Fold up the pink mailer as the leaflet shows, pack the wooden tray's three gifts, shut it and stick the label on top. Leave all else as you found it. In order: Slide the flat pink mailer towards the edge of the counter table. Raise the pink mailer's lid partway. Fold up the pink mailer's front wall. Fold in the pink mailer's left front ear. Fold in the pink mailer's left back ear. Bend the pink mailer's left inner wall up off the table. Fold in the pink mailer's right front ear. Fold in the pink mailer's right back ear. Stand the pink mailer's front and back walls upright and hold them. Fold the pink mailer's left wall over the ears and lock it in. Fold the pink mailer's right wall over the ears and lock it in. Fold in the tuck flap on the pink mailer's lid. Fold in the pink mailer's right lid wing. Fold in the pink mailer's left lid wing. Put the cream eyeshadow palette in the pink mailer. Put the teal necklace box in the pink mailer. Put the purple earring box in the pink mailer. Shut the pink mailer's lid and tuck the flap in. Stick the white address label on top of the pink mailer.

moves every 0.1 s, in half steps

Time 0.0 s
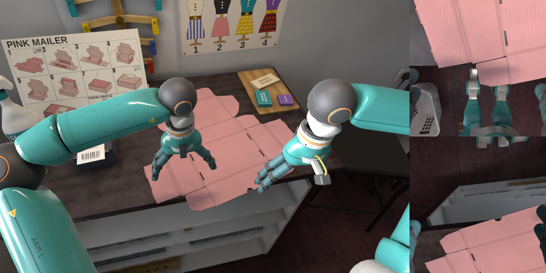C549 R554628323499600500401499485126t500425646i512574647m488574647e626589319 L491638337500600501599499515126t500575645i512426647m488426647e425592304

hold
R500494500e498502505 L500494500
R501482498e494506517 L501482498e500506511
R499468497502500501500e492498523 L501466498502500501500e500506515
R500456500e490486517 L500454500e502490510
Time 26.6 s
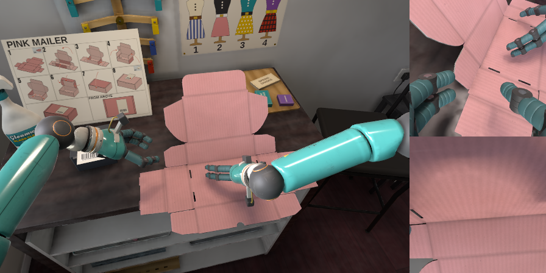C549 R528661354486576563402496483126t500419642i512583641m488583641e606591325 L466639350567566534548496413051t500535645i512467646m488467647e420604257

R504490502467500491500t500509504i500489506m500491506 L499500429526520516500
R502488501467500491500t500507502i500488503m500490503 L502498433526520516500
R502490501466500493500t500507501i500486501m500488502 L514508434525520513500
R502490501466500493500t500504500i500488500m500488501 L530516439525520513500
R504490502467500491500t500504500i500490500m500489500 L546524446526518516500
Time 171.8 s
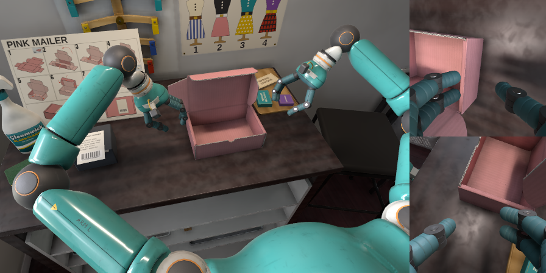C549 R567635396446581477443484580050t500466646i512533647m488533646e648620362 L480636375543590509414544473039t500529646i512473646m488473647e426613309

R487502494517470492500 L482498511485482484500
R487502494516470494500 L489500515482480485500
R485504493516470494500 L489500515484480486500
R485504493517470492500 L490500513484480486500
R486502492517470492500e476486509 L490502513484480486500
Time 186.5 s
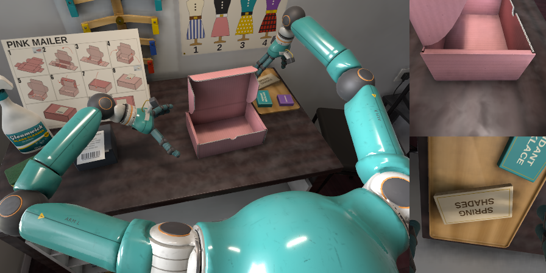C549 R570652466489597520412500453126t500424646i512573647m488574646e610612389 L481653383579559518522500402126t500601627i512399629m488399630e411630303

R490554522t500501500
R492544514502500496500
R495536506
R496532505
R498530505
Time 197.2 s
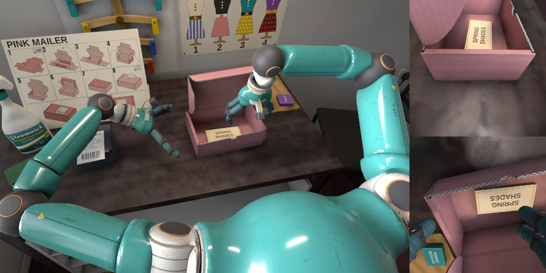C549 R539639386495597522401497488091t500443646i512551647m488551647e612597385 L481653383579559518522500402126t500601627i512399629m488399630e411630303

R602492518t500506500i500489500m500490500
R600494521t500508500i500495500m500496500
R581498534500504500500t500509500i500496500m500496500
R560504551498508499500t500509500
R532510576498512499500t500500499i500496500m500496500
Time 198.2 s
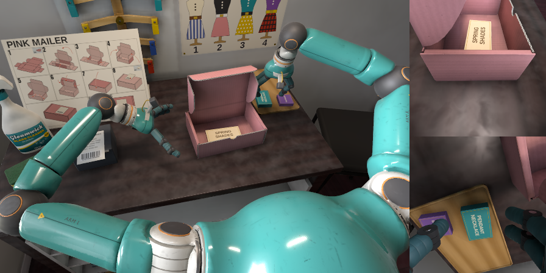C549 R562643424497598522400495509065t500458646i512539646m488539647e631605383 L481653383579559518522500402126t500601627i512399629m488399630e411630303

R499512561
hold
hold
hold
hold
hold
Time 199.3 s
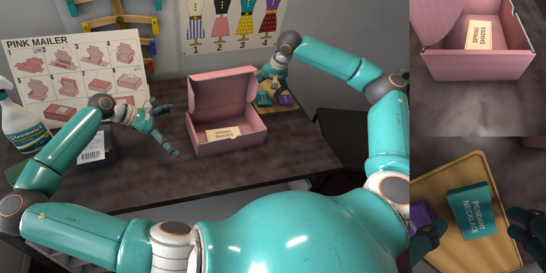C549 R562656437491597522402488512068t500457646i512542646m488542647e630613385 L481653383579559518522500402126t500601627i512399629m488399630e411630303

R500534509
R499532506
R500530504
R499520502
hold
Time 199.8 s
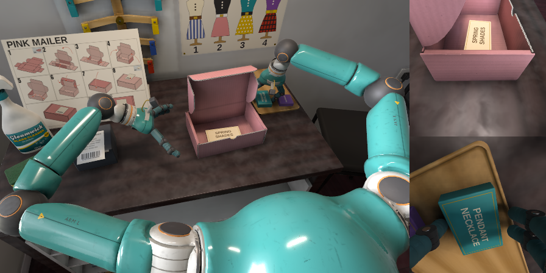C549 R562663439490597523402487512068t500457645i512542646m488542647e630616386 L481652383579559518522500402126t500601627i512399629m488399630e411630303

hold
R504504502
R506498501
R517496501
R523496502
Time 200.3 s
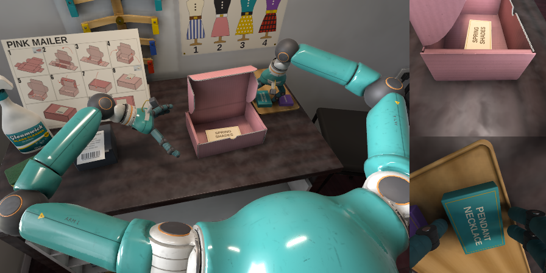C549 R564663439491597522401488512068t500457646i512542646m488542647e631616385 L481653383579559518522500402126t500601627i512399629m488399630e411630303

R520500500501500498500
R511502500501500494500
R504504500500500489500
R502504501500500489500
R500502500501500494500
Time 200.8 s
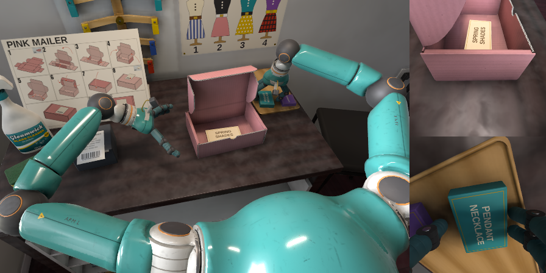C549 R567663439497597523401494512068t500457646i512542646m488542647e631616385 L481653383579559518522500402126t500601627i512399629m488399630e411630303

hold
hold
Rt500508500i500492500m500492500
Rt500512500i500488500m500488500
Rt500512500i500488500m500488500
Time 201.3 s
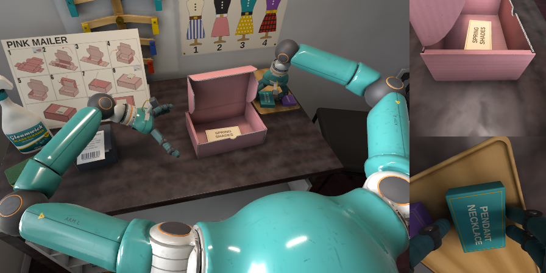C549 R567663439498597523401495512058t500462646i512537646m488537647e631616385 L481653383579559518522500402126t500601627i512399629m488399630e411630303

Rt500501500i500499500m500499500
Rt500504499i500499500m500498500
Rt500508498i500496499m500495499
Rt500510498i500493499m500493499
Rm500492499
Rt500510498i500491499m500490498
hold
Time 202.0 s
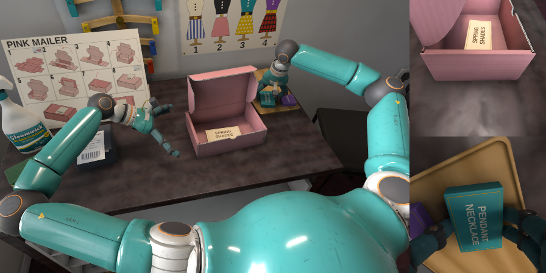C549 R567663439497597523401495512051t500466645i512533646m488534647e631616385 L481653383579559518522500402126t500601627i512399629m488399630e411630303

hold
hold
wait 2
R500480500
R501458494
R499452462500496500500
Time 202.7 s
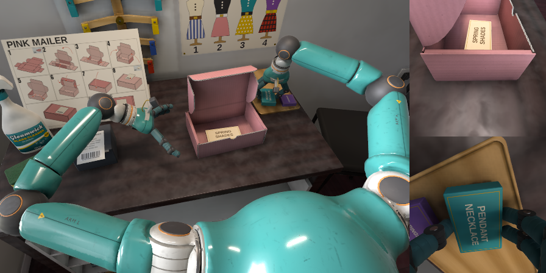C549 R567659439497597523401495512050t500466645i512532646m488534646e631614385 L481653383579559518522500402126t500601627i512399629m488399630e411630303

R498458431500492500500e530474483
R500462412498492499500e533472480
R501462406498492499500e531472479
R501464406498490499500
R498462407500490500500
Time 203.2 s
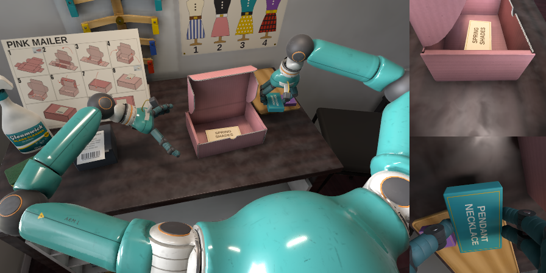C549 R567648416496597523400495504050t500466645i512532646m488534646e639607380 L481652383579559518522500402126t500601627i512399629m488399630e411629303

R499464405498490499500
R497462409497490501500
R484468418497492501500
R465476432498494499500
R438488452e443478520
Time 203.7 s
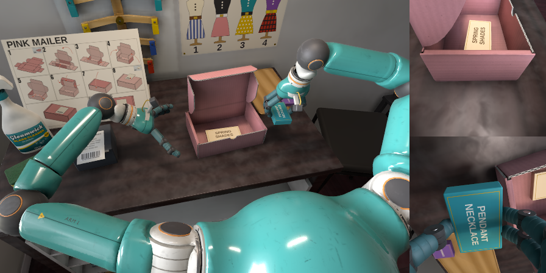C549 R563639392494597522400495496050t500466645i512532646m488534646e639601378 L481653383579559518522500402126t500601627i512399629m488399630e411630303

R414498472e420480527
R400502479
R398502482
R406506495
R411508508
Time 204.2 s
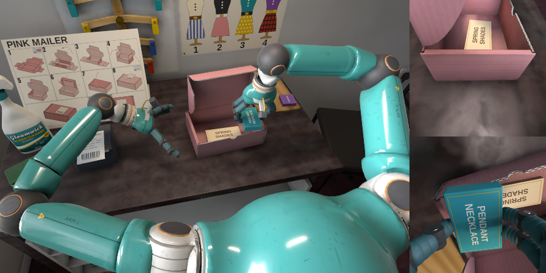C549 R537640387495598521400496495050t500466645i512532646m488534646e613598385 L481653383579559518522500402126t500601627i512399629m488399630e411630303

R421510524
R430516534
R455536528e465514504
R477558516
R491566505
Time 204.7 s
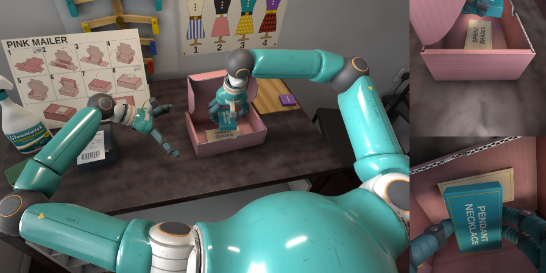C549 R522648393495598521400496496050t500466645i512532646m488534646e599602387 L481653383579559518522500402126t500601627i512399629m488399630e411630303

R497568501
R502556501
R501538498
R501518498
R500506500
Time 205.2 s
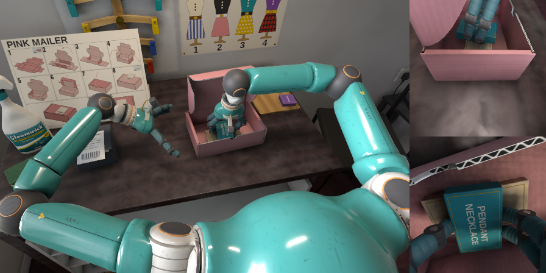C549 R521661393494598521400495495050t500466645i512532646m488534646e599609389 L481653383579559518522500402126t500601627i512399629m488399630e411630303

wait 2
R500500500502500501500t500508499i500494499m500494499
Rt500503500i500498500m500498500
Rt500499500i500501500m500501500
Rt500498500i500502500m500502500
Rt500497500i500503500m500503500
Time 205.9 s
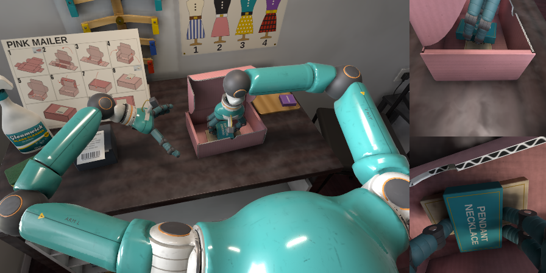C549 R521661393494597522400495495054t500464646i512534647m488536647e599609389 L481653383579559518522500402126t500601627i512399629m488399630e411630303

Rt500496500i500504500m500504500
Rt500488500i500512500m500512500
Ri500512500
hold
hold
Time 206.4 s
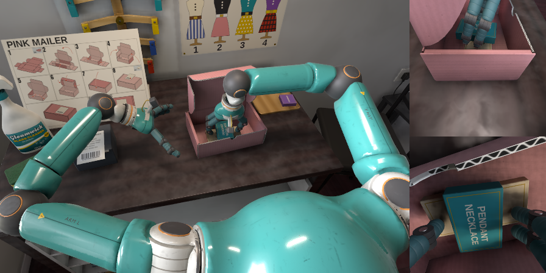C549 R521661393494597522400495495078t500452646i512546647m488547647e599609389 L481653383579559518522500402126t500601627i512399629m488399630e411630303

Rm500501500
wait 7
R504466491t500505500i500495500m500495500
R510432483
R519418472i500495500m500495500e513450486
R530424463t500503500i500497500m500497500
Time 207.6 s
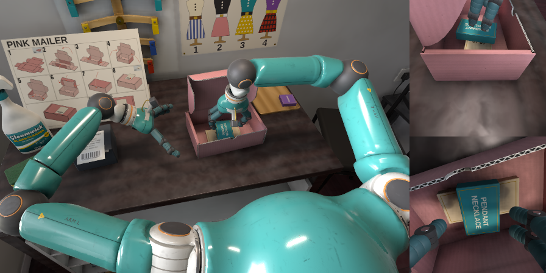C549 R524649389494597522400495495070t500456646i512543647m488543647e601602387 L481653383579559518522500402126t500601627i512399629m488399630e411630303

R550440472t500504500i500496500m500496500
R567460488t500501500i500499500m500498500
R582476504498500499500t500504500i500496500m500496500
R593488513t500499500i500501500m500501500
R596494515m500501500e597504480
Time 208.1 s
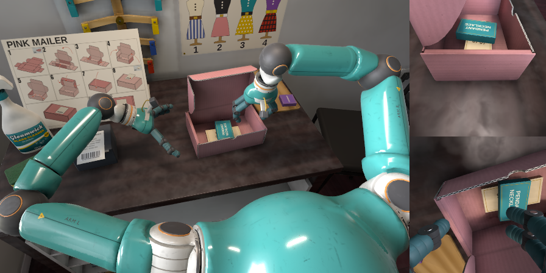C549 R543639387494597522400495495063t500459646i512540647m488540647e619598384 L481653383579559518522500402126t500601627i512399629m488399630e411630303

R596496517e596504473
R585498530t500499500i500501500
R577500544498504499500
R564506562498506499500
R556512576501506498500
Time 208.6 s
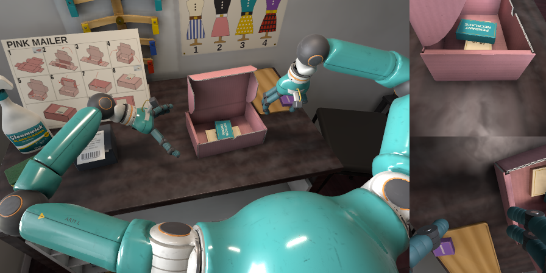C549 R566638397494597521400494497066t500458646i512541647m488541647e641602377 L481653383579559518522500402126t500601627i512399629m488399630e411630303

R551514582501508498500
R551512582500508500500
R551512582500508500500e517508492
R551512582503508499500
R549512581503506499500
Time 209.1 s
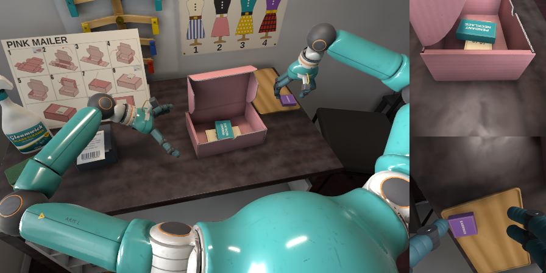C549 R580642420496597522400495505066t500458646i512541647m488541647e647606375 L481653383579559518522500402126t500601627i512399629m488399630e411630303

R544512577500506500500
R527508547
R509502515
hold
hold
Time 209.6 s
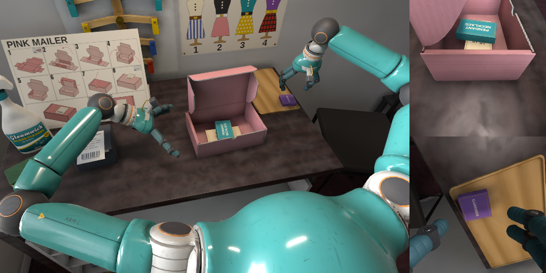C549 R586644431496598522400495507066t500458646i512541647m488541647e647608376 L481653383579559518522500402126t500601627i512399629m488399630e411630303

R500532515503502493500
R499562530503502488500
R499566530500502489500
R498552523501502492500
R499542513
